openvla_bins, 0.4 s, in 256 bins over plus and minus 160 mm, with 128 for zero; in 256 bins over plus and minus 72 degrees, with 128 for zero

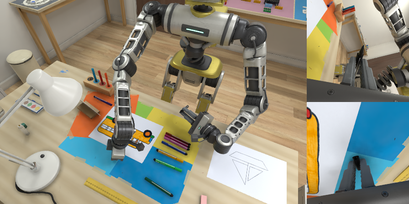R -168 235 805, -30 64 71, 7 76 -65, 12. L 138 43 818, -61 -56 56, 37 -83 -43, 11. Base. Camera 777, -1 -66 -75

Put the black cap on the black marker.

147 102 108 121 120 122 0 128 128 127 128 128 128 0 128 128 128
